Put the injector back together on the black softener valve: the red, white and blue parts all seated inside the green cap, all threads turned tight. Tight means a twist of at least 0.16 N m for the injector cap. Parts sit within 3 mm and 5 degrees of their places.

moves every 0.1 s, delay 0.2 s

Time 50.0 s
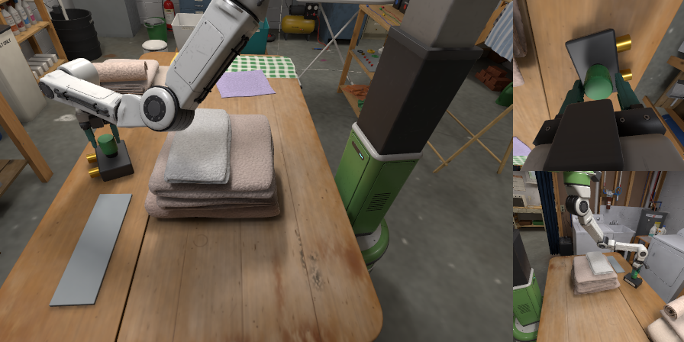C545 R385653430500600500414500449060e456590386

R500500500500473500500e505506508
R499499500500480501500e510512518
R501500500500488500500e511512518
hold
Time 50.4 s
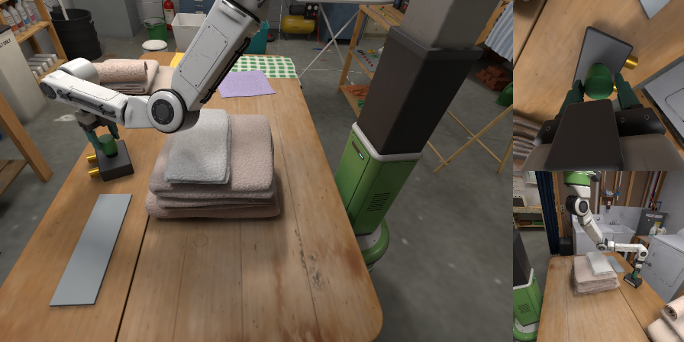C545 R385652430500600500450500414060e458593390

hold
hold
R500500500500500501481
hold
hold
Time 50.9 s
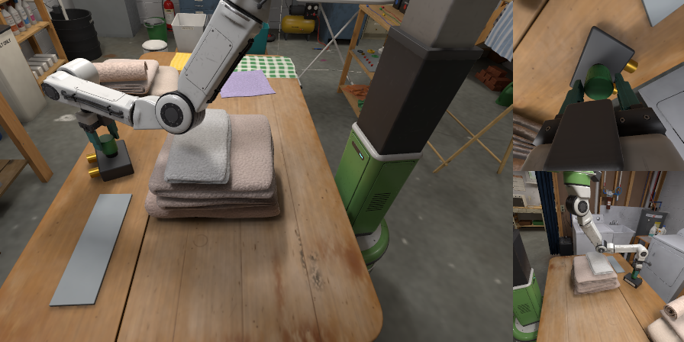C545 R385653430500600500459500409060e461596395

R500500500500502500500
R500500500500512500500e494494491
R500500501500525500500e488487480
R500500500500539500500e485482475
